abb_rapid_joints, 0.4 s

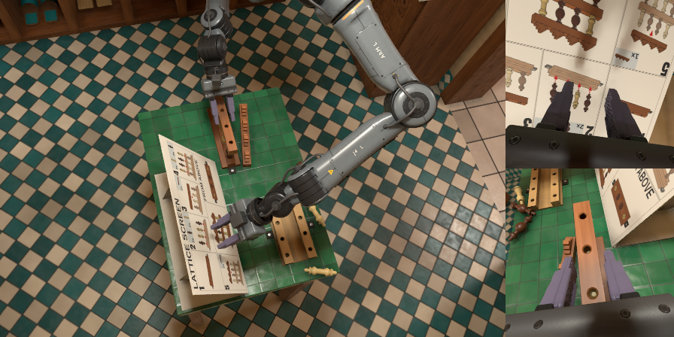R joints -34 -5 -44 109 6 -41 145, 229 163 934, 41 62 -67, 83 -55 0, 38. L joints 5 73 -32 99 -23 -3 62, 511 409 988, 64 -33 -70, 47 88 1, 43. Torso joints 576. Base. Camera 741 594 2156, -34 -20 -92, -66 75 8
T_ROB_R: MoveAbsJ [-34.0,-4.6,-44.3,109.2,5.7,-41.0,144.7], vmax, fine, tool0;
T_ROB_R: g_MoveTo 38.2;
T_ROB_L: MoveAbsJ [5.3,72.7,-32.3,98.9,-22.8,-2.7,62.3], vmax, fine, tool0;
T_ROB_L: g_MoveTo 43.0;
Set_torso [575.9];
Set_base [0.0,0.0,0.0];

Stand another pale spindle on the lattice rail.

T_ROB_R: MoveAbsJ [-36.0,-1.8,-45.1,118.7,10.4,-45.4,139.6], vmax, fine, tool0;
T_ROB_L: MoveAbsJ [-0.6,75.4,-34.2,103.7,-10.7,-18.2,52.7], vmax, fine, tool0;
T_ROB_L: g_MoveTo 33.1;
